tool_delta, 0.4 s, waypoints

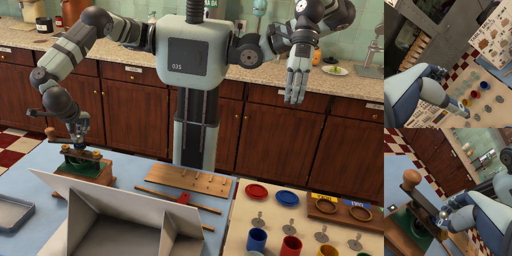R -321 570 885, 1 100 1, 18 -1 98, 19, tips 14 23 105, 20 54 105, 5 55 105, -8 36 47. L 260 330 762, 0 100 0, 25 0 97, 81, tips 13 10 103, 18 -89 104, 3 -89 105, -11 -90 102. Base. Camera 776, 3 51 86, 100 -6 0

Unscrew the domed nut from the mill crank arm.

R497500499500500505502t500499500i500501500m500501500r500500500 L498500501 B500500500
